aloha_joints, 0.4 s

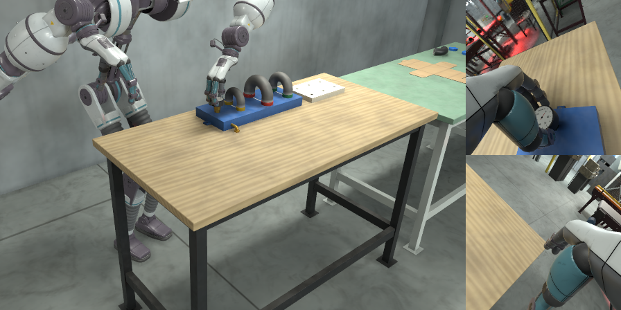R joints 1 62 53 132 74 -92 19, 461 -519 1130, 0 0 -100, 100 0 0, 119, tips 21 -14 152, 30 130 154, 6 130 155. L joints 139 35 -135 132 68 -18 24, 478 -15 946, 1 -1 -100, -15 99 -1, 43, tips 22 -25 153, 34 -88 154, 9 -89 155. Torso joints 472. Base. Camera 1453 -1442 1640, -47 74 -48, 84 54 2
[2.422, 0.607, -2.350, 2.296, 1.191, -0.318, 0.418, 0.36, 0.022, -0.025, 0.153, 0.034, -0.088, 0.154, 0.009, -0.089, 0.155, 0.021, 1.089, 0.930, 2.307, 1.287, -1.612, 0.325, 1.00, 0.021, -0.014, 0.152, 0.030, 0.130, 0.154, 0.006, 0.130, 0.155, 0.472, 0.000, 0.000, 0.000]

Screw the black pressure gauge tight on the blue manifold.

[2.500, 0.526, -2.452, 2.248, 1.703, -0.182, -0.157, 0.24, 0.022, -0.048, 0.148, 0.033, -0.078, 0.152, 0.009, -0.077, 0.151, 0.021, 1.092, 0.925, 2.308, 1.286, -1.610, 0.329, 1.00, 0.021, -0.014, 0.152, 0.030, 0.130, 0.154, 0.006, 0.130, 0.155, 0.472, 0.000, 0.000, 0.000]
